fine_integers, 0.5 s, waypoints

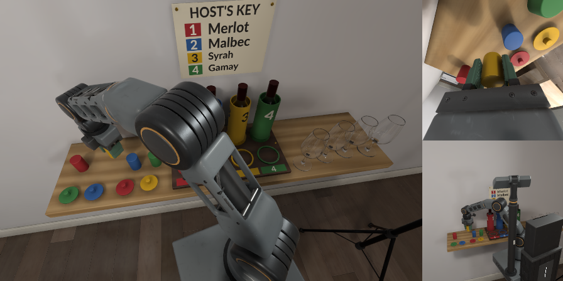R 472 296 98, 2 -2 -100, -77 -64 0, 35. Base. Camera 11 139 592, 59 -23 -77, -36 -93 0
47213,29576,9797,28377,-13309,341,3541,0,0,0

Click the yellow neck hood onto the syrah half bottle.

41398,13506,17919,28660,-11110,2143,8,-1,0,3
